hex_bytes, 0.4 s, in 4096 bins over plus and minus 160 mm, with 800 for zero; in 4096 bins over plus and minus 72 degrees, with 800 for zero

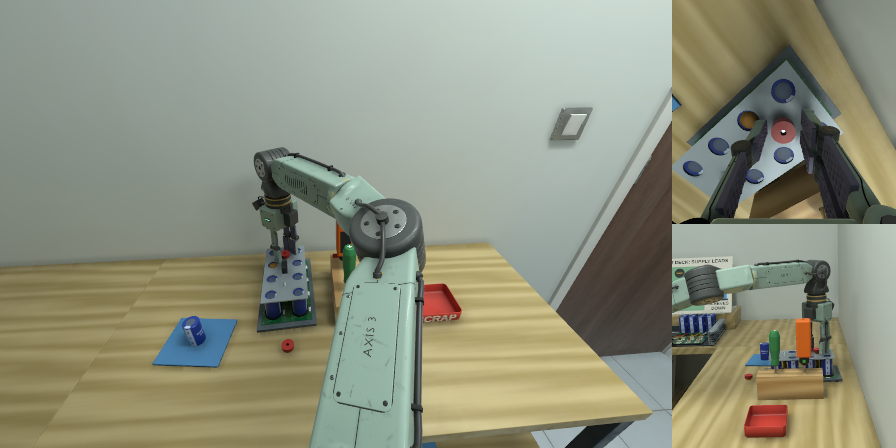R -141 453 599, 0 100 0, 54 0 84, 38. Base. Camera 552, 0 52 85, 100 0 0

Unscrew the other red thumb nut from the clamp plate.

800800800800800804DB0800800800
